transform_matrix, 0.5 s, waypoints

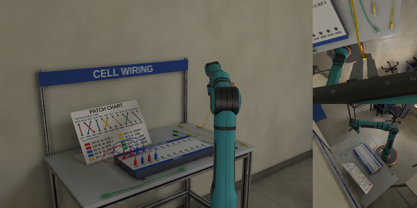R 455 -405 262, -32 2 -95, -5 -100 0, 11. Camera -681 878 694, 79 -57 -24, -59 -81 -2
matrix: 0.945 -0.054 -0.322 0.455 -0.051 -0.999 0.019 -0.405 -0.322 -0.002 -0.947 0.262; gripper: 0.011

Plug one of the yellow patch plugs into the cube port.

matrix: 0.982 -0.092 0.166 0.447 -0.085 -0.995 -0.046 -0.384 0.169 0.031 -0.985 0.431; gripper: 0.000
